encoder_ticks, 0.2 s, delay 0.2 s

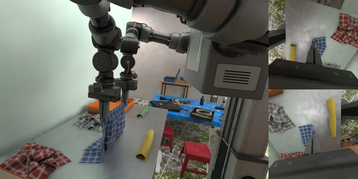R joints 102 7 -115 114 -64 2 113, 426 -68 221, 0 0 -100, -99 14 0, 2. L joints 103 20 -117 115 -65 1 84, 456 152 223, 1 0 -100, 99 -14 1, 2. Torso joints 835. Base. Camera 275 643 452, 14 -97 -21, -98 -16 8
3210,2130,743,3348,1317,2066,3332,2,3216,2276,717,3359,1313,2062,3009,2,835,0,0,2048

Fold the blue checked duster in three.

3186,2119,737,3372,1318,2030,3362,0,3194,2279,710,3389,1317,2024,3032,0,835,0,0,2048
